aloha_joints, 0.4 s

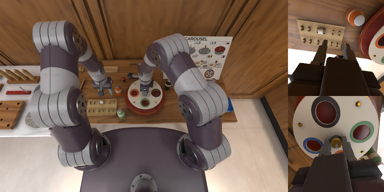R joints -26 38 29 86 0 26 124, 428 -7 111, 0 0 -100, -99 13 0, 33. L joints 5 27 29 104 0 20 -6, 405 223 144, -1 0 -100, -1 -100 0, 45. Torso joints 788. Base. Head 0 62. Camera 7 1 844, 47 0 -88, 0 -100 0
[0.096, 0.472, 0.510, 1.821, -0.004, 0.344, -0.098, 0.48, -0.459, 0.667, 0.514, 1.507, 0.000, 0.451, 2.159, 0.35, 0.788, 0.000, 0.000, 0.000, -0.001, 1.083]

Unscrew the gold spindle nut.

[0.096, 0.472, 0.510, 1.820, -0.004, 0.344, -0.097, 0.48, -0.460, 0.664, 0.520, 1.509, -0.004, 0.440, 2.687, 0.20, 0.788, 0.000, 0.000, 0.000, -0.001, 1.083]
